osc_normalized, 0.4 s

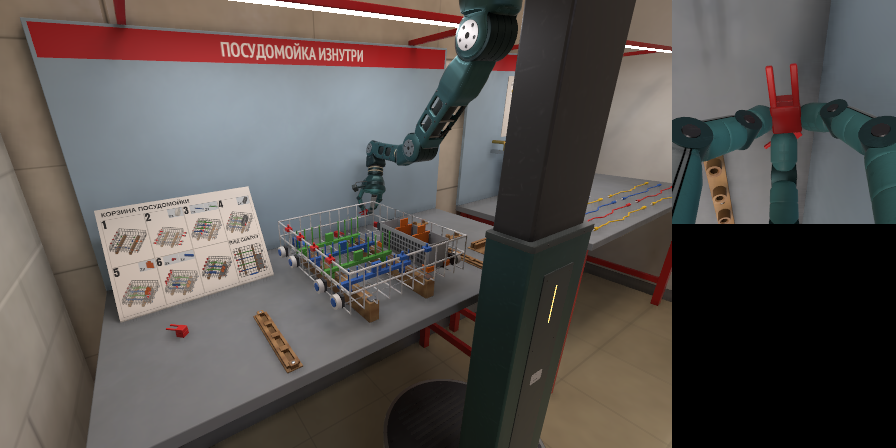R 556 -9 98, 28 0 -96, 85 -46 25, 12, tips 0 -16 153, 17 10 153, -6 3 147. Base. Camera -487 729 505, 82 -46 -34, -50 -87 -4

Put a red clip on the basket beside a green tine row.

[0.048, 0.281, 0.039, -0.066, -0.043, 0.460, 1.00, 0.000, 0.000, 0.000, 0.006, -0.006, 0.000, -0.005, 0.006, 0.006, 0.000, 0.000, 0.000]
